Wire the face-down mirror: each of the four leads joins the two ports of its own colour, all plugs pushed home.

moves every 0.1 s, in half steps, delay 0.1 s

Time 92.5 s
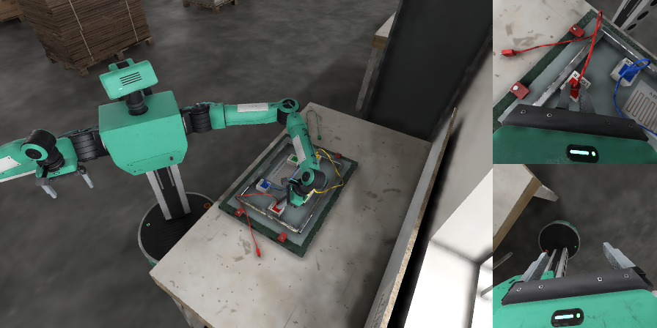C546 R341692409499600500407499464110e255670405 L526750432442581505508500600017e541693521

L499504502
L501504503
L502504501
hold
hold
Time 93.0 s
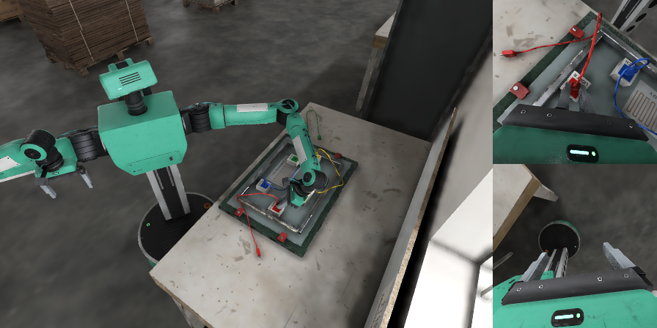C546 R341692409499600500407499464110e255670405 L526750432440580505508500600017e541693521

L501504503
hold
L502506505
L504504506
L506504507
hold
L508506507
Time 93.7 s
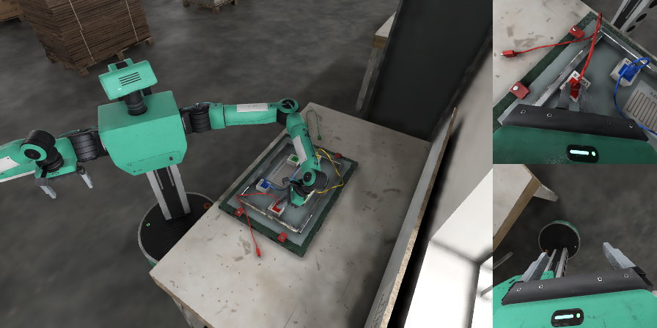C546 R341692409499600500407499464110e255670405 L527750433440580504508501600017e541693521

L512506507
hold
L501500503500500500500
hold
hold
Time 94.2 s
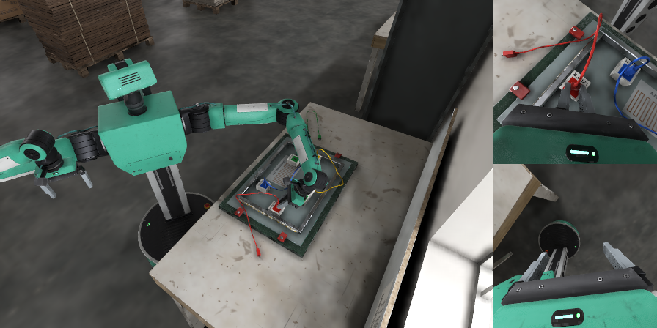C546 R341692409499600500407499464110e255670405 L527750433439579504508502600017e541694521

hold
hold
L503510503502500494500
L503520503505500493500
L503524503
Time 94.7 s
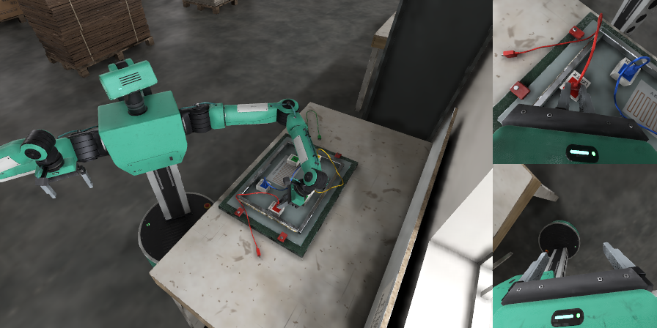C546 R341692409499600500407499464110e255670405 L527750433439579504508501600017e541694521

L504526506502500494500
L504530506
L504530506
hold
hold
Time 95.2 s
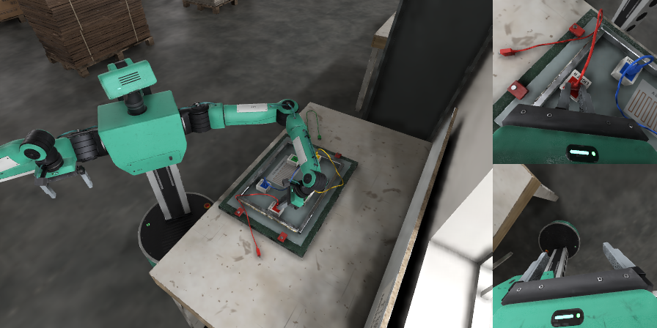C546 R340692409499600500407499464110e255670405 L527752433440580505508500600017e541694520

hold
L504530506
L504532506
L504534506
L504536506
hold
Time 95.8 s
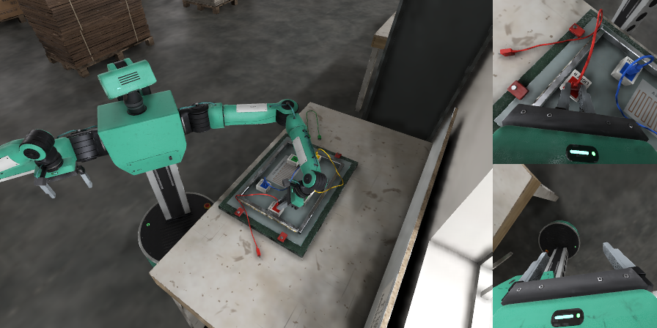C546 R340692409499600500407499464110e255670405 L527752432440580505509500600017e541694520

hold
L504526506
L502514505
L503506503
L501498503
L501496503
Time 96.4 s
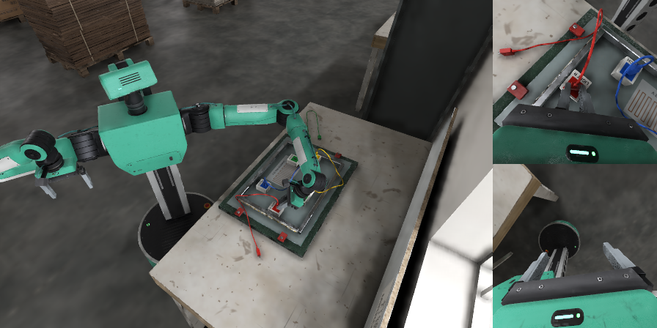C546 R341692408499600500407499464110e255670405 L527752432441580505509500600017e541694520

hold
hold
L501492503
L501486503
L501480503
L501472503
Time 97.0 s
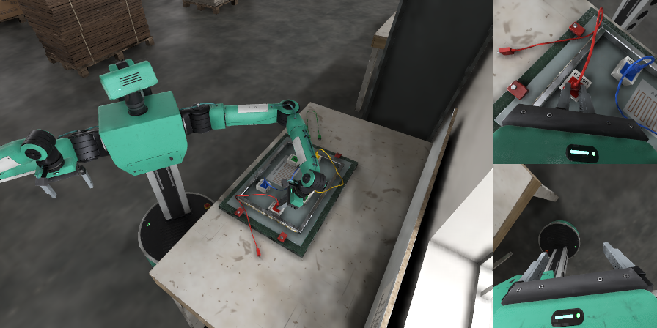C546 R341692408499600500407499464110e255670405 L527752432442581505508499600017e541694521

L502464501
L502464501
L499480502
L498492499
L498496499
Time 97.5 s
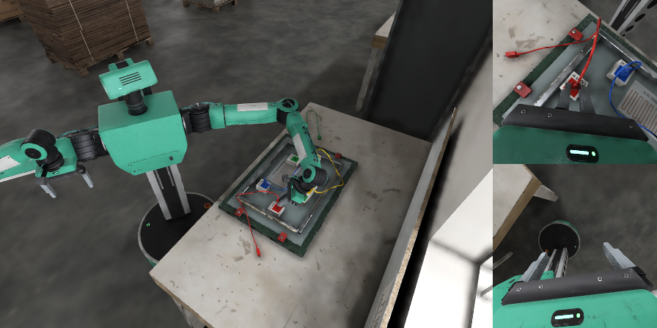C546 R341692409499600500407499464110e255670405 L527746433442581505508500600017e541693521

hold
hold
hold
hold
L499506502
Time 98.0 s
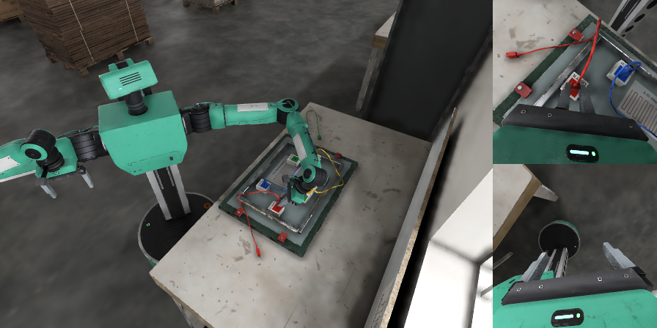C546 R341692409499600500407499464110e255670405 L527746433442581505508499600017e541693521

L499514502
L499514502
L499510502
L497508503
L497508503e499494497
